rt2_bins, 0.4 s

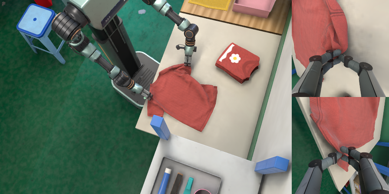R 352 -173 40, 66 14 -74, 74 9 67, 0, tips 0 -4 142, 12 7 144, -12 7 145. L 410 148 37, 22 -45 -87, -39 77 -50, 0, tips 0 4 141, 12 -6 144, -12 -5 144. Base. Camera 873 -413 1695, -31 13 -94, 76 63 -16

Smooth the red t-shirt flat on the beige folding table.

0 128 128 128 128 128 128 255 128 128 128 128 128 128 128 128 128 122 137 125 129 127 175 255 128 128 128 128 128 128 128 128 128 128 128 128
